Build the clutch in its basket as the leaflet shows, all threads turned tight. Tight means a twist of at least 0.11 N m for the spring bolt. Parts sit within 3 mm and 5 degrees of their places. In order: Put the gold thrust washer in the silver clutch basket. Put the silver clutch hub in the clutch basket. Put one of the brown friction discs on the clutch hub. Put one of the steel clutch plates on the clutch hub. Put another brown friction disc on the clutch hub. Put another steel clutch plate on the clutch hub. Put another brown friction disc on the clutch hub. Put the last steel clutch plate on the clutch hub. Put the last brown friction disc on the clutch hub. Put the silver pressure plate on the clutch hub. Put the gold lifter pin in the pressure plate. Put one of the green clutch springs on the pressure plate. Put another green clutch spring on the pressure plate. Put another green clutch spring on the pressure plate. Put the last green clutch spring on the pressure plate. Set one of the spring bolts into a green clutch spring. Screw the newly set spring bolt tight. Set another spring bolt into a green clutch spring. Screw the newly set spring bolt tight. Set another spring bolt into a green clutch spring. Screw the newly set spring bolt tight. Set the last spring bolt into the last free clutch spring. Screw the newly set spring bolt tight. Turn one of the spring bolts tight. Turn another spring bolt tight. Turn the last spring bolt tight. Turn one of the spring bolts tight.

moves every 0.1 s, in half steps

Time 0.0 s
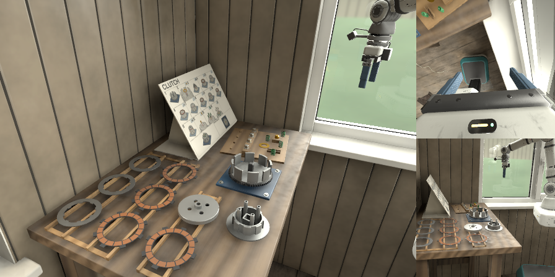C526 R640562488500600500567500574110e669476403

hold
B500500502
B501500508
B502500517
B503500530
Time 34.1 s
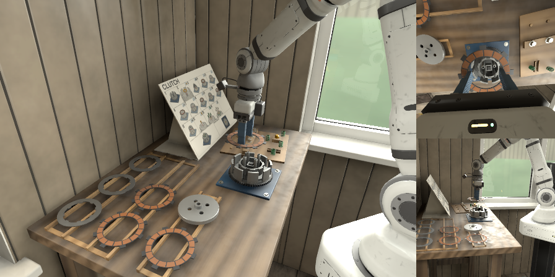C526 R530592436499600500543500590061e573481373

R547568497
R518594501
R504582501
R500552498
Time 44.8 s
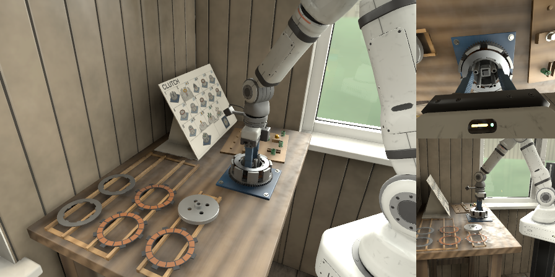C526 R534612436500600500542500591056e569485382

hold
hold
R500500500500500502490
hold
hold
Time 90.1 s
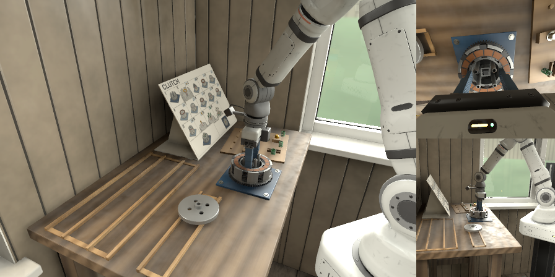C526 R535613436500600500543500591061e570485382

hold
hold
hold
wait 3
R500476500
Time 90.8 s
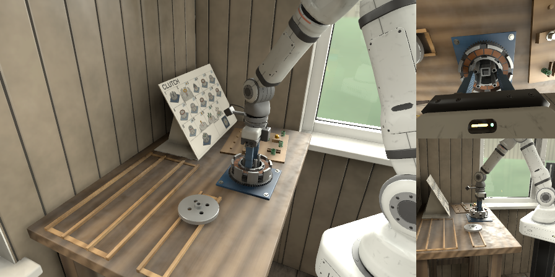C526 R535612436500600500542500591051e570485382

R498448500
R491420492
R481414480500500498496
R457446457
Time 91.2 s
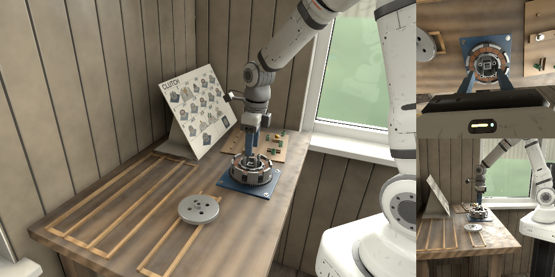C526 R533599434500600500542500591051e574481374

R437488435500500500492
R425516425
R423522422500500500489
R425524423
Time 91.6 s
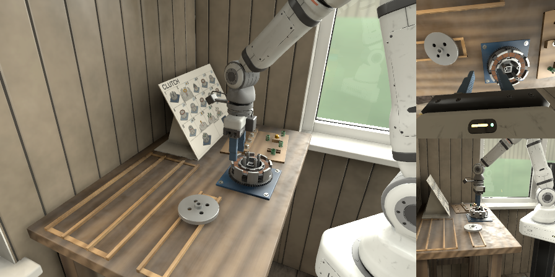C526 R519599420500600501543499590051e570480368

R423524422498500502485
R423524422
R425524423500500502493
R428532427
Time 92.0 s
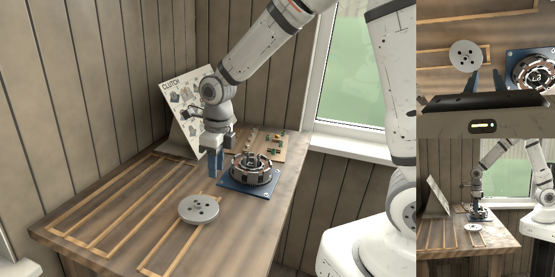C526 R504604404500600500543500590033e561482365

R433542434
R455556457
R478562477
R495546495
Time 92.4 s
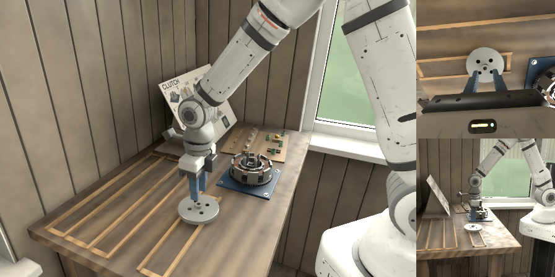C526 R494614394500600500543499590033e551486365

R500522500
hold
hold
hold
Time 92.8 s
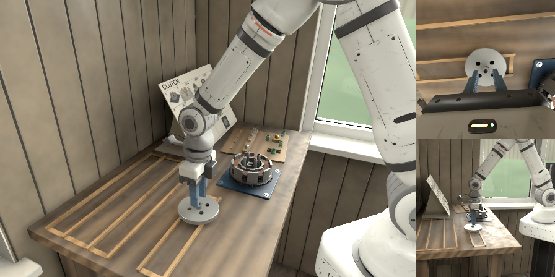C526 R494617394500600500543500590033e549487366

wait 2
R500510500500502500500
R500520500
R500526500
R500522500
